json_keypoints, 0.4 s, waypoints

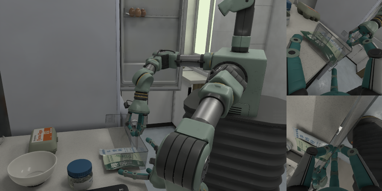R 385 155 963, -3 33 -94, -79 -58 -18, 0, tips 0 -11 145, 5 2 145, -4 3 145. L 289 306 947, 90 -43 -4, -17 -43 89, 142, tips 0 78 146, 79 -46 142, -61 -36 147. Camera -8 968 1439, 39 -87 -32, -91 -41 2
{"right": {"points": [388.8, 116.1, 1076.6, 393.1, 161.2, 965.0, 377.3, 149.5, 961.4], "thumb": [0.0, -10.8, 145.0], "index": [5.1, 2.4, 145.1], "middle": [-4.5, 3.0, 145.3]}, "left": {"points": [180.5, 357.5, 951.5, 275.3, 271.5, 1019.2, 302.3, 340.6, 875.1], "thumb": [0.0, 77.9, 146.5], "index": [79.2, -45.9, 142.1], "middle": [-61.4, -35.6, 146.5]}}

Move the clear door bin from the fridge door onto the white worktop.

{"right": {"points": [388.8, 115.8, 1076.4, 403.5, 168.9, 967.3, 367.2, 142.1, 959.1], "thumb": [0.0, 11.0, 130.7], "index": [-21.8, -13.0, 120.4], "middle": [22.9, -13.2, 120.6]}, "left": {"points": [182.3, 353.9, 950.8, 277.2, 267.9, 1018.5, 304.1, 337.0, 874.3], "thumb": [0.0, 78.1, 146.4], "index": [79.1, -46.0, 142.2], "middle": [-61.4, -35.4, 146.5]}}
